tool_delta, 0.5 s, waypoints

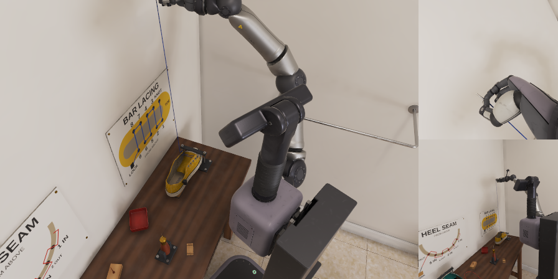R -148 314 817, -94 2 -34, -34 4 94, 0, tips 14 34 90, 16 44 92, 5 37 53, -8 36 48. Base. Camera 1098, 0 73 69, 100 0 0

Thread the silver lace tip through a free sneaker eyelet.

R482501501499500499500t503513493i504487491m500500500r500501499 B500500500
